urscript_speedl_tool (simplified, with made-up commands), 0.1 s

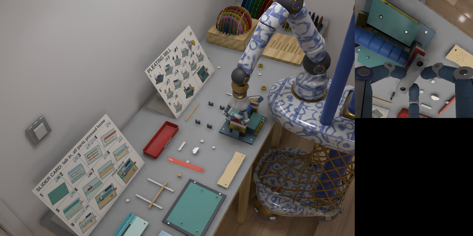R 168 1169 1052, 0 100 0, -52 0 -85, 26, tips 0 -22 132, 18 10 132, -18 11 132. Base. Camera 1290, -7 73 68, 100 9 0

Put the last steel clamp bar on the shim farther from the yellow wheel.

speedl(in_tool([-0.002, 0.002, 0.024, 0.00, 0.00, 0.00]), a=5)
rq_move(235)
set_thumb([0.000, 0.000, 0.000])
set_index([0.000, 0.000, 0.000])
set_middle([0.000, 0.000, 0.000])
set_base([0.000, 0.000, 0.00])
